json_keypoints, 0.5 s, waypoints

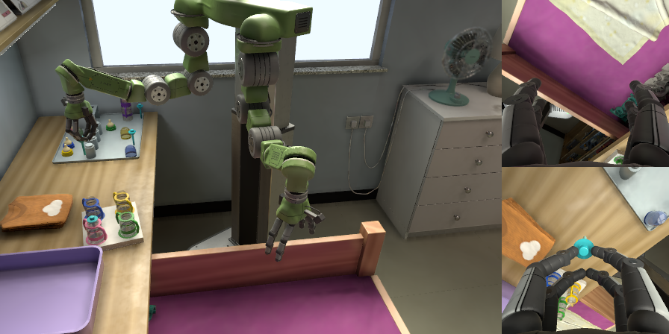R 511 -296 221, 0 -1 -100, -96 -29 0, 17, tips 19 -17 147, 18 16 146, -18 7 143, -18 -7 142. L 253 569 194, 0 0 -100, 99 13 0, 126, tips 18 74 147, 18 -74 147, -18 -74 147, -18 74 147. Base. Camera 889 1141 977, -54 -64 -54, -78 63 3
{"right": {"points": [511.1, -295.3, 340.8, 528.5, -290.6, 220.7, 492.9, -301.4, 220.9], "thumb": [18.7, -17.0, 146.6], "index": [18.4, 16.2, 146.2], "middle": [-18.4, 7.3, 142.6], "ring": [-18.4, -6.6, 142.3]}, "left": {"points": [253.5, 568.5, 313.8, 325.8, 578.2, 193.7, 180.9, 559.3, 193.9], "thumb": [18.4, 74.0, 146.6], "index": [18.4, -74.1, 146.5], "middle": [-18.4, -74.1, 146.5], "ring": [-18.4, 74.1, 146.5]}, "base": [0.0, 0.0, 0.000]}

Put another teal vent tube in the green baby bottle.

{"right": {"points": [527.5, -93.1, 340.6, 538.3, -89.6, 220.6, 516.5, -96.2, 220.6], "thumb": [18.6, -8.2, 143.5], "index": [18.4, 4.0, 141.4], "middle": [-18.4, 5.6, 142.0], "ring": [-18.4, -4.8, 141.6]}, "left": {"points": [253.3, 569.2, 313.5, 325.6, 578.8, 193.4, 180.8, 559.8, 193.5]}, "base": [0.2, -0.1, 0.000]}
